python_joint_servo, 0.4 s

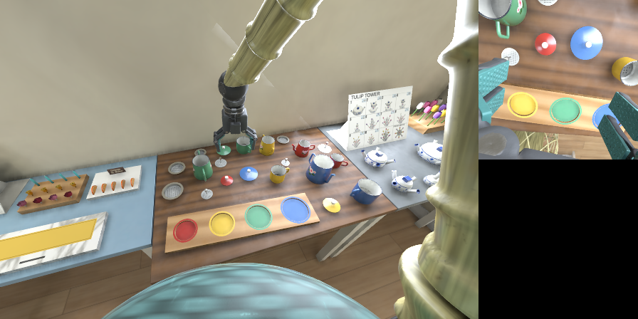R joints 149 -1 25 112 -18 -42 34, 641 -4 1043, -1 -1 -100, 5 -100 1, 112. Torso joints 639. Base. Camera 132 -3 1489, 70 -2 -71, -3 -100 0
arm.servo_j([2.606, -0.023, 0.440, 1.956, -0.311, -0.726, 0.587])
arm.gripper.move(0.112)
torso.move(0.639)
base.move(0.000, 0.000, 0.000)

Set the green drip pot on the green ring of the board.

arm.servo_j([2.481, -0.007, 0.559, 1.856, -0.464, -0.804, 0.659])
base.move(0.000, 0.000, -0.001)
